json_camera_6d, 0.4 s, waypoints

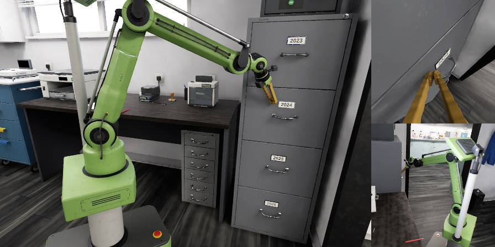R 464 -121 1152, 53 63 56, 53 27 -81, 0. Camera 1171, 0 -95 -32
{"arm": {"position": [0.464, -0.121, 1.152], "rotation": [0.662, -0.725, 0.189, 0.525, 0.270, -0.807], "gripper": 0.000}}

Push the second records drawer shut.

{"arm": {"position": [0.460, -0.117, 1.142], "rotation": [0.662, -0.727, 0.183, 0.525, 0.276, -0.805], "gripper": 0.017}}
